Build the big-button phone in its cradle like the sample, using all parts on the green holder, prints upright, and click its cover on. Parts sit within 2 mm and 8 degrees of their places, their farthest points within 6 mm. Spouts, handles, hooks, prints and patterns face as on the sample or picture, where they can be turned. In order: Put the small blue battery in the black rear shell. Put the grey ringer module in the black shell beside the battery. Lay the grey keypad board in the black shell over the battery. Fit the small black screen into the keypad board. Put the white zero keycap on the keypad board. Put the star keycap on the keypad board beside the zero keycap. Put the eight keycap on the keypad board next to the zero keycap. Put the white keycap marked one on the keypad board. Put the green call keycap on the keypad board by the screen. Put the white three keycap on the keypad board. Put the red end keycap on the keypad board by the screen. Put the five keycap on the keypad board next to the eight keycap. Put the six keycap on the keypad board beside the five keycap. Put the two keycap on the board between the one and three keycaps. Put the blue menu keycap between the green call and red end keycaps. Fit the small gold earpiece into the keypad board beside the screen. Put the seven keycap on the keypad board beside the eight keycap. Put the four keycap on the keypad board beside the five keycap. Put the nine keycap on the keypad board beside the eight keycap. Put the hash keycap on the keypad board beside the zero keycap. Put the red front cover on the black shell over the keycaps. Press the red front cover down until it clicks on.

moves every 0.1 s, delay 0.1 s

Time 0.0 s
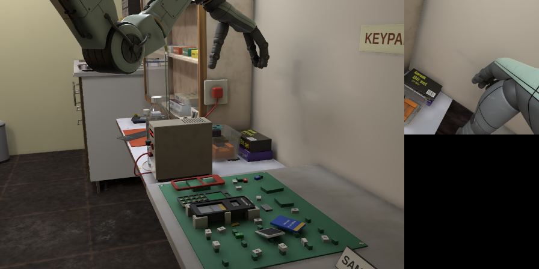C515 R524520524500600500595500530115t519487648i527625649m505626650r484626645e456507449

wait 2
B499500498
B498500496
B498500494
B497500492
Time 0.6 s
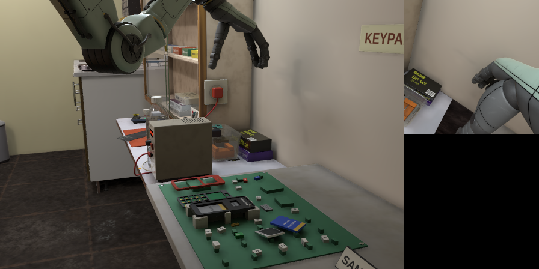C515 R524520524500600500595500530115t519487648i527625649m505626650r484626645e456507448

B496500490
B495500488
B495500487
B494500486
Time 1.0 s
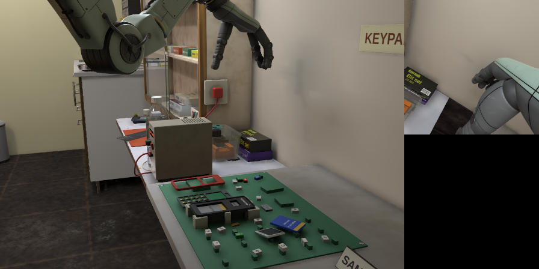C515 R526520520500600500596500527115t519487648i527625649m505626650r484626645e456507446

B494500486
B494500484
B494500483
B493500483
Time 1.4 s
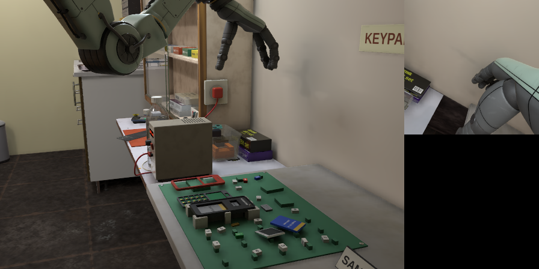C515 R529520513500600500597500523115t519487648i527625649m505626650r484626645e456507443

B493500483
B493500483
B492500481
B492500482
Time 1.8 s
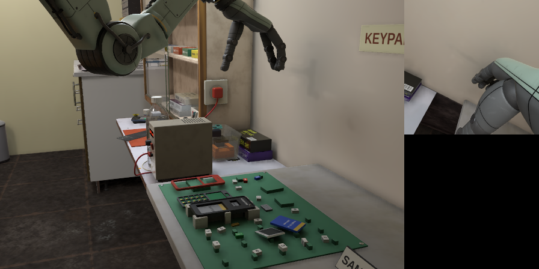C515 R532520506500600500598500518115t519487648i527625649m505626650r484626645e456507440

B493500483
B494500486
B495500487
B495500489
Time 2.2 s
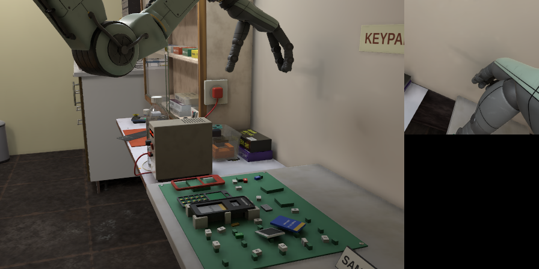C515 R535520498500600500599500513115t519487648i527625649m505626650r484626645e455507436

B496500490
B497500491
B497500492
B497500494
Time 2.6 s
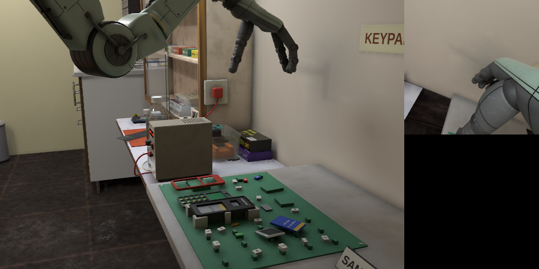C515 R537520493500600500600500509115t519487648i527625649m505626650r484626645e455507434

B498500496
hold
hold
hold
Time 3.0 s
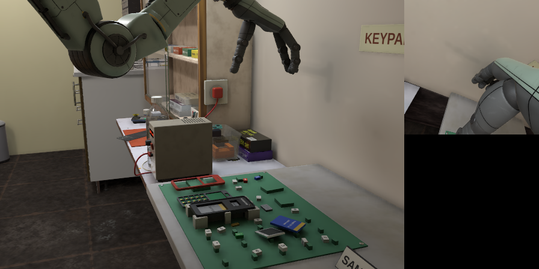C515 R537520491500600500600500508115t519487648i527625649m505626650r484626645e454507433

hold
hold
hold
hold
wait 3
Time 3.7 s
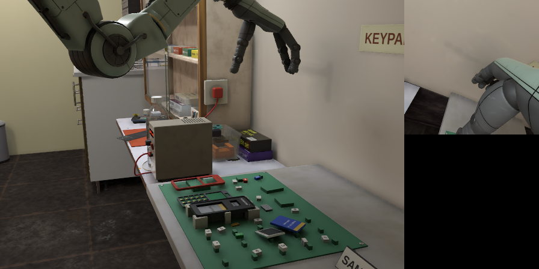C515 R537520491500600500600500508115t519487648i527625649m505626650r484626645e454507433

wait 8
B499500500
B498500500
B497500500
hold
hold
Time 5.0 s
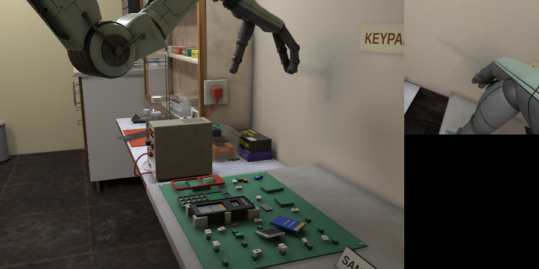C515 R537520491500600500600500508115t519487648i527625649m505626650r484626645e454507433

hold
hold
hold
hold
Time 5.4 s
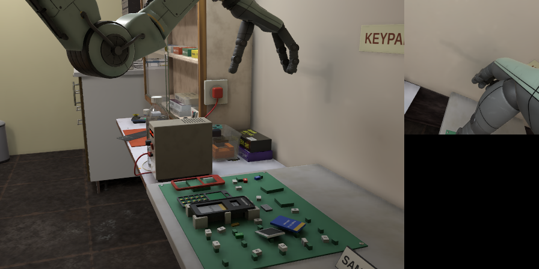C515 R537520491500600500600500508115t519487648i527625649m505626650r484626645e454507433

hold
hold
hold
hold
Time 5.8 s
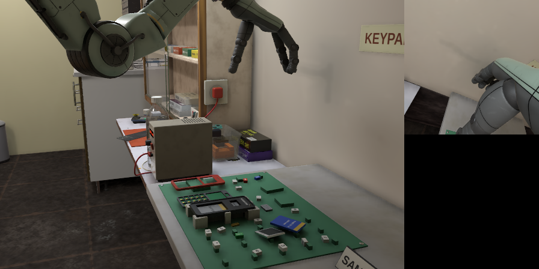C515 R536520491500600500600500508115t519487648i527625649m505626650r484626645e454507433

hold
hold
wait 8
B500500498
hold
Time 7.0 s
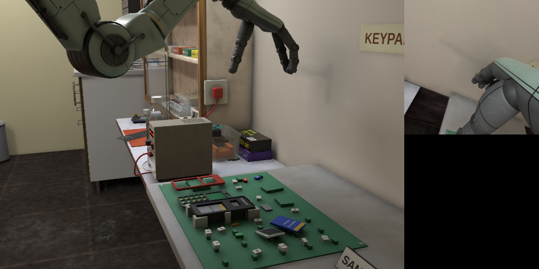C515 R537520491500600500600500508115t519487648i527625649m505626650r484626645e454507433

hold
hold
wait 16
Rm500499500
Ri498500500m500482499r500490501
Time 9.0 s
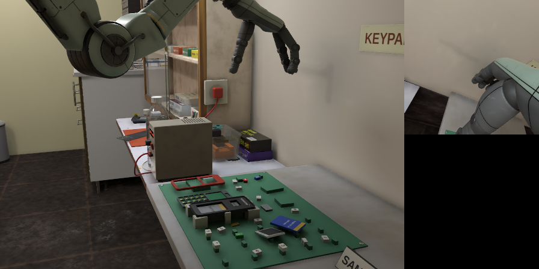C515 R537520491500600500600500508115t519487648i527625649m505626650r484626645e454507433

Ri495500500m500452485r500456495
Ri493500499m502437458r502427464
Rm503451445r503440441
Rm503478459r503472448
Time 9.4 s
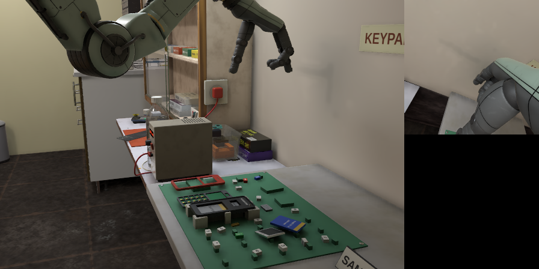C515 R537520491500600500600500508089t519487648i521625649m506564620r485561624e454507433

Rr501496472
Rm500499495r500500490
Rr500500495
Rm500500499
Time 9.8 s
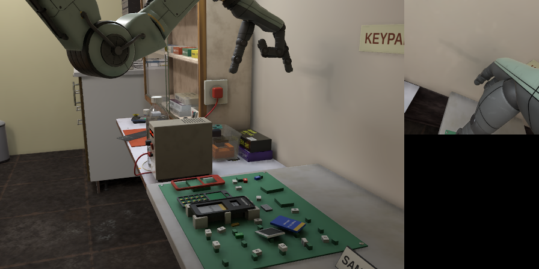C515 R537520491500600500600500508083t520487647i520625648m508553590r486548582e454507433

hold
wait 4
R500501500e498496498
Re496493497
Re496490496
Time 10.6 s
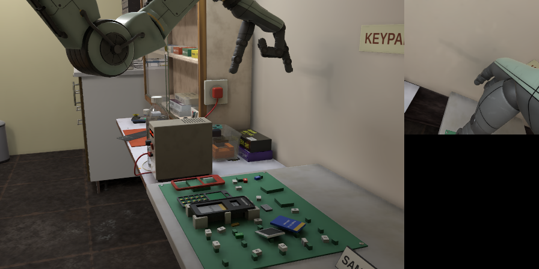C515 R537520491500600500600500508083t520487647i520625648m508553590r487548580e453506432

Re495489495
Re495487495
Re494486495
Re494485495
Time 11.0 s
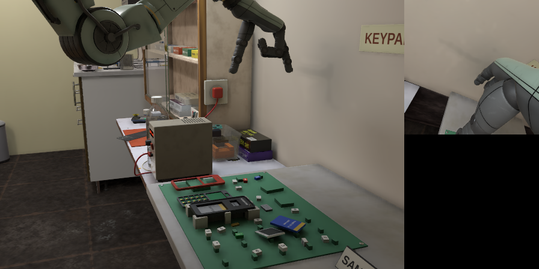C515 R537520491500600500600500508083t520487647i520625648m508553590r487548580e452501431

Re495486495
Re495487496
Re496488496
R500499500e497490497
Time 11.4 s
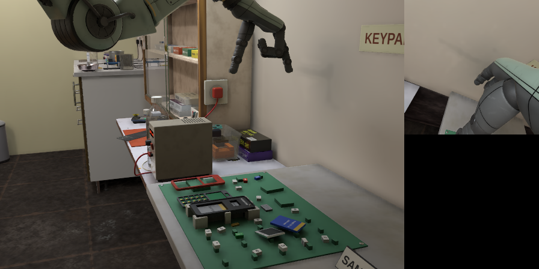C515 R537520491500600500600500508083t520487647i520625648m508553590r487548580e450495429

Re498493498
hold
hold
hold
